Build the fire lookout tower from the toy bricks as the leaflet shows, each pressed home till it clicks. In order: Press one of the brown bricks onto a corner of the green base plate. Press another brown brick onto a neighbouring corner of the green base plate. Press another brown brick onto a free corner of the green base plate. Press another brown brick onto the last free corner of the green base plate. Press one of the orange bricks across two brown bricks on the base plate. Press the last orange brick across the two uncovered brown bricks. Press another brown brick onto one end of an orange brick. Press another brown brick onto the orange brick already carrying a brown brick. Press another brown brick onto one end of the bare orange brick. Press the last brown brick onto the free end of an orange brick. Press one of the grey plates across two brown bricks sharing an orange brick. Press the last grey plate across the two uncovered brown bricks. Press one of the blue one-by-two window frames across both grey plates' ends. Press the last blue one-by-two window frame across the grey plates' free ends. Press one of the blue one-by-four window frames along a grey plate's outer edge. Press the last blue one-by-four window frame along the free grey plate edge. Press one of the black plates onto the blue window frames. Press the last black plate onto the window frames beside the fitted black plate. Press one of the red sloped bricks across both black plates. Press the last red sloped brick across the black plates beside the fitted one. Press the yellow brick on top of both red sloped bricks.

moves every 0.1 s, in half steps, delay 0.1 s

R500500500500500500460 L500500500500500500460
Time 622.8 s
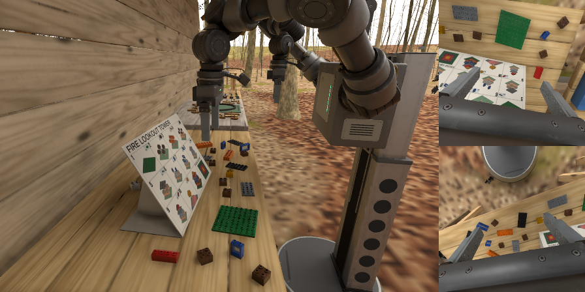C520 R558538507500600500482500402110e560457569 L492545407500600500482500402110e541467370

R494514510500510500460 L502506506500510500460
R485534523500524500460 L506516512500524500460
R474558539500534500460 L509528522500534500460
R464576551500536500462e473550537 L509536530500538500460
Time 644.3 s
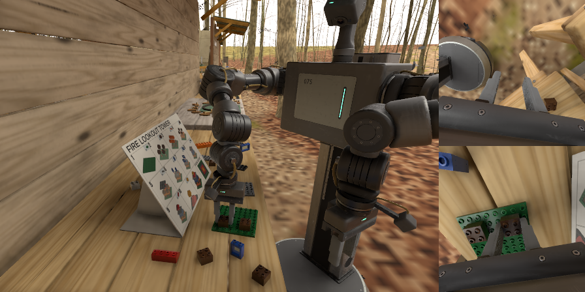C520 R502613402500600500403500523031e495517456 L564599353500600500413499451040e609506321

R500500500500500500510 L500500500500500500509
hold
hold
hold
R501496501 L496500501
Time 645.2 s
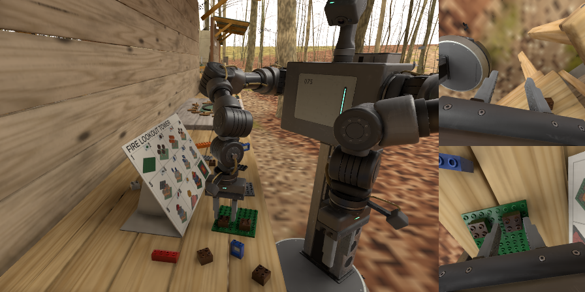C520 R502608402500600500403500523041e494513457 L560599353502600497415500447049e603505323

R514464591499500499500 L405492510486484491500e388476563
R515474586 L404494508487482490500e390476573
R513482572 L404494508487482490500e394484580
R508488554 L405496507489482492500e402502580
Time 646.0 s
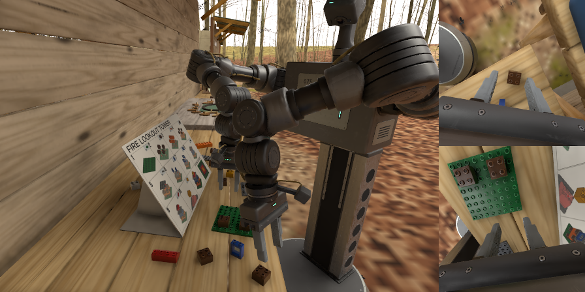C520 R506599425500600499403500523041e482504476 L525598356519597483431500428049e562501352

L496524499496496499500
hold
hold
hold
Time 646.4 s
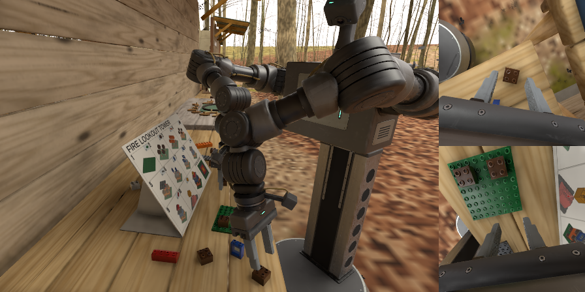C520 R506599425500600500403500523041e482504476 L522603355522596480434500425049e557504357

hold
L501524499
L503548497
L501558499
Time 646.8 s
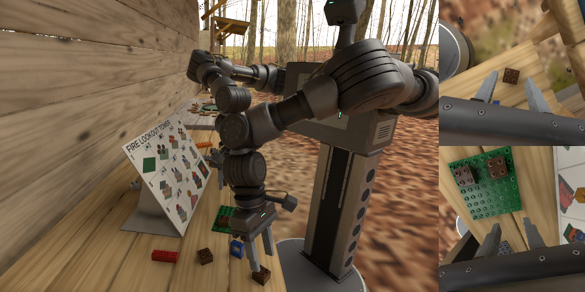C520 R506599425500600500403500523041e482504476 L523606355522596480433500425049e557505357

L499544499500502500500
R500500500 L500524500
hold
hold
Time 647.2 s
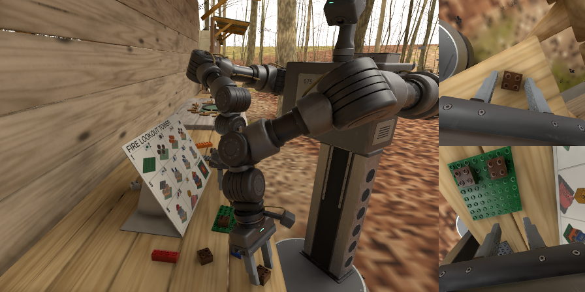C520 R506599425500600500403500523041e482504476 L523614355522596480433500426049e556512357

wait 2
L500500500500500500460
L500500500500500500460
L500500500500500500460
hold
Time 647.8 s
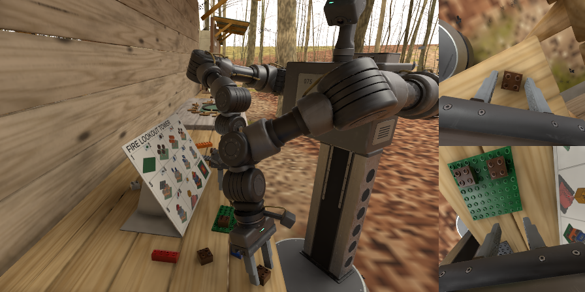C520 R506599425500600500403500523041e482504475 L523614355522596480433500426049e556512357

L501500501500500500464
hold
R500500514 L500486500500502500500
R499500538 L499464499500510500500
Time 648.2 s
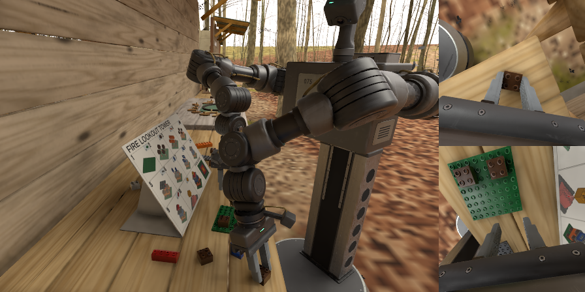C520 R506599425500600500403500523041e482504475 L523614355522596480433500426030e556512357

R498500566 L496438510500520500500
R498498592 L493422527500528500500e504432513
R498498606 L486428551499534499500e494434531
R498498612 L480452576499538499500
